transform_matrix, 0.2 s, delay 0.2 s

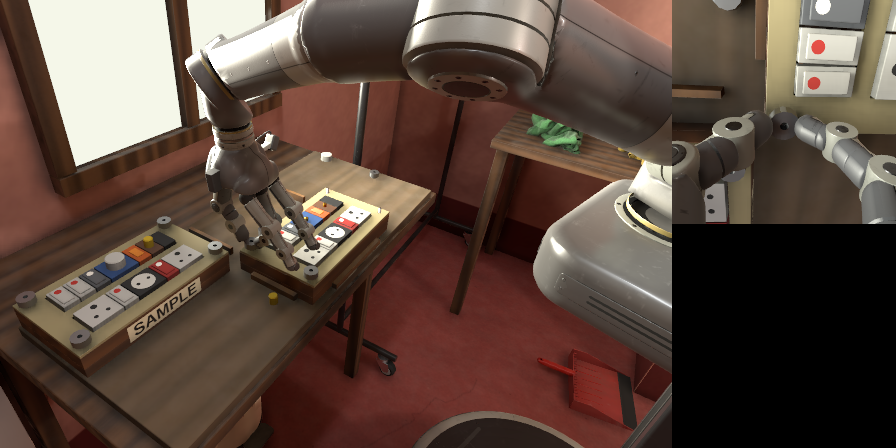R 562 328 95, -5 -8 -100, -95 -30 7, 16, tips 0 -21 175, 30 110 168, 0 18 177, -30 110 168. Camera 4 662 566, 59 -57 -57, -66 -75 7
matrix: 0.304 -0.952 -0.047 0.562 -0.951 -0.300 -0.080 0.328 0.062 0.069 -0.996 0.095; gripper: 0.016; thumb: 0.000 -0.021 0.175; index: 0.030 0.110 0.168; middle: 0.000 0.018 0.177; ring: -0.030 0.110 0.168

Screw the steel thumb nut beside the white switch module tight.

matrix: 0.434 -0.900 -0.042 0.562 -0.899 -0.429 -0.087 0.327 0.060 0.075 -0.995 0.096; thumb: 0.000 -0.022 0.175; middle: 0.000 0.019 0.177; ring: -0.030 0.110 0.167
